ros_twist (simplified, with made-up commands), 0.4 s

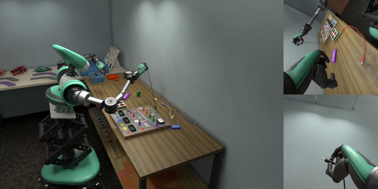R 725 -103 1140, 83 47 -30, 34 0 94, 1, tips 19 35 106, 19 56 108, 7 45 62, -10 43 56, -22 42 51. L 437 285 1004, 41 4 -91, -10 100 0, 24, tips 16 -20 106, 16 -74 108, 6 -44 74, -10 -40 66, -21 -39 59. Base. Camera -55 -1672 1667, 39 82 -41, 90 -43 0

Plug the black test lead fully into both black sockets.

right_twist: {linear: {x: 0.000, y: 0.002, z: 0.059}, angular: {x: 0.00, y: 0.00, z: 0.00}}
right_gripper: {position: 0.000}
right_thumb: {thumb_x: 0.000, thumb_y: 0.000, thumb_z: 0.000}
right_index: {index_x: 0.000, index_y: 0.000, index_z: 0.000}
right_middle: {middle_x: 0.000, middle_y: 0.000, middle_z: 0.000}
right_ring: {ring_x: 0.000, ring_y: 0.000, ring_z: 0.000}
right_little: {little_x: 0.000, little_y: 0.000, little_z: 0.000}
left_twist: {linear: {x: 0.086, y: -0.160, z: 0.009}, angular: {x: 0.03, y: -0.23, z: -0.02}}
left_gripper: {position: 0.024}
left_thumb: {thumb_x: 0.000, thumb_y: 0.000, thumb_z: 0.000}
left_index: {index_x: 0.000, index_y: 0.000, index_z: 0.000}
left_middle: {middle_x: 0.000, middle_y: 0.000, middle_z: 0.000}
left_ring: {ring_x: 0.000, ring_y: 0.000, ring_z: 0.000}
left_little: {little_x: 0.000, little_y: 0.000, little_z: 0.000}
cmd_vel: {linear: {x: 0.000, y: 0.000}, angular: {z: 0.000}}
